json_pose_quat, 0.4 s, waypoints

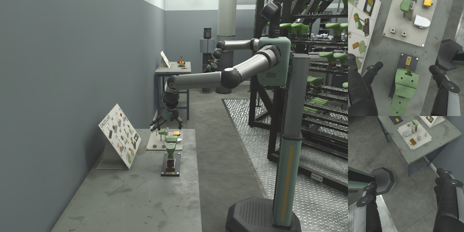R 497 -284 332, 13 61 -78, 98 -20 1, 126, tips 0 -75 145, 23 74 147, 0 74 147, -23 74 147. L 588 429 191, 20 -36 -91, -89 -45 -2, 105, tips 0 63 145, 23 -102 129, 0 -60 147, -23 -103 129. Base. Camera 98 1875 773, 29 -90 -32, -95 -30 -1
{"right": {"position": [0.497, -0.284, 0.332], "rotation": [0.204, -0.732, -0.597, -0.257], "gripper": 0.126, "thumb": [0.000, -0.075, 0.145], "index": [0.023, 0.074, 0.147], "middle": [0.000, 0.074, 0.147], "ring": [-0.023, 0.074, 0.147]}, "left": {"position": [0.588, 0.429, 0.191], "rotation": [0.103, 0.832, -0.514, 0.183], "gripper": 0.105, "thumb": [0.000, 0.063, 0.145], "index": [0.023, -0.102, 0.129], "middle": [0.000, -0.060, 0.147], "ring": [-0.023, -0.103, 0.129]}, "base": [0.000, 0.000, 0.000]}

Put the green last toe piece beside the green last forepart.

{"right": {"rotation": [0.204, -0.733, -0.594, -0.260]}, "left": {"position": [0.640, 0.330, 0.181], "rotation": [0.074, 0.899, -0.381, 0.203], "gripper": 0.086, "thumb": [0.000, 0.052, 0.146], "middle": [0.000, -0.049, 0.147], "ring": [-0.023, -0.102, 0.130]}, "base": [0.000, -0.001, 0.000]}
